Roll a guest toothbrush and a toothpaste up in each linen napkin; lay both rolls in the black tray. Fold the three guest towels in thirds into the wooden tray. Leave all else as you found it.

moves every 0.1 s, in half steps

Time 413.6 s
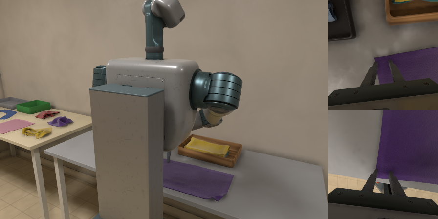C517 R477683531500600499590499457041e557591528 L502683582500600499590500456041e436563594

hold
hold
hold
R503504497 L503502497
R504504495500500500494 L506502496502500501494
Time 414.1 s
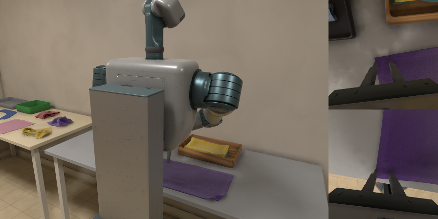C517 R477683531500600499590499457041e557591528 L502683582500600499590500456037e436563594

R507504494 L507502494
R507504494500500500496 L507502494500500500497
R509504493
R509504495500500500496 L505500493500500500495
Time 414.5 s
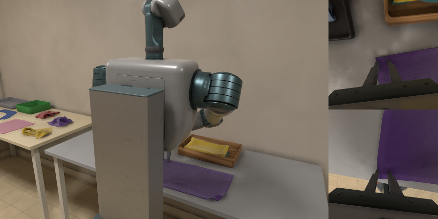C517 R477683531500600499590499457028e558591528 L503683582500600500590500457028e437564594

R509504495 L505500493
R507504494500500500495 L505502493500500500496
R509504495 L507502494
R507504494500500500494 L505502493500500500495
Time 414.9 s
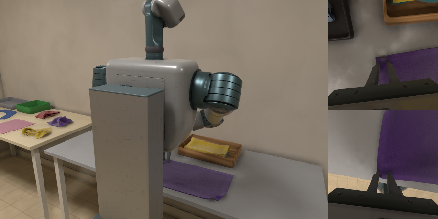C517 R478683531500600500590500457020e559591528 L503683581500600500590500457020e437564594

R509504495 L507502494
R509504495501500498495 L507502494500500500495
R509504493
R507504492500500500495 L506502496500500500494
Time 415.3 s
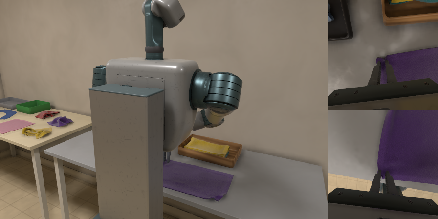C517 R479683530500600500590500457013e559591528 L504683581500600500590500457013e438564594

R507504492 L506502496
R507504494498500499496 L506502496500500500495
R507504494 L504502495
R504504495498500499497 L503502497500502500496
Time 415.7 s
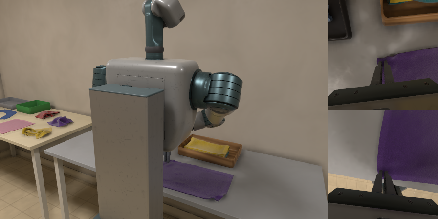C517 R480683530500600500590500457004e560591528 L505683580500600500590500457003e439564594

hold
R504504495500500500500 L501502498500500500495
hold
hold
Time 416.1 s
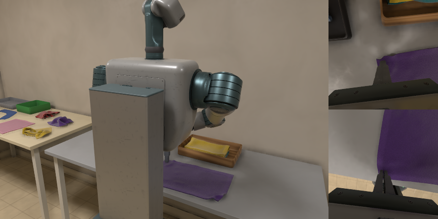C517 R480683530500600500590500457004e560591528 L505683580500600499590500457000e439564594

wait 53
L501496498
L501490498
L501484498
L500478500502500501516
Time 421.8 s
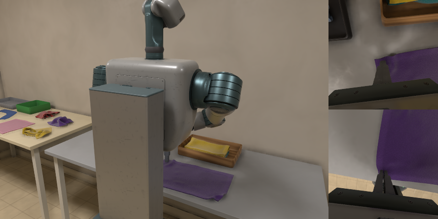C517 R480683530500600500590500457004e561591528 L505682580500600499590500457000e438564594

L500478500
L502482501500500500517
L502488501
L504490501500500500516
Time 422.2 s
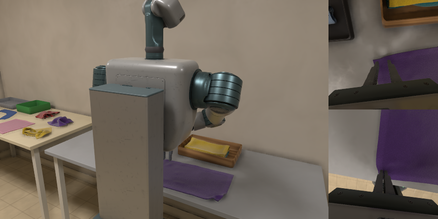C517 R480683530500600500590500457004e561591528 L505679581500600500590500457032e438562595

hold
L502494501
hold
hold
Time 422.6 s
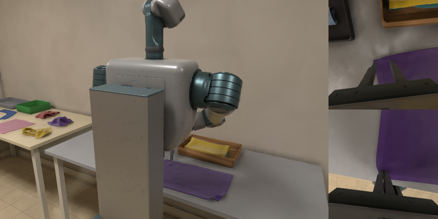C517 R480683530500600500590500457004e561591528 L505678581500600500590500457048e438561595

hold
L501504498
L498508499
L496516499
L494522498
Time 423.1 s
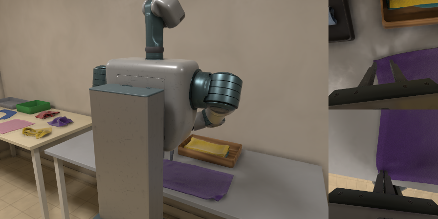C517 R480683530500600500590500457004e561591528 L505680581500600500590500457048e438562595

L494522498
L494518498
hold
L499504497
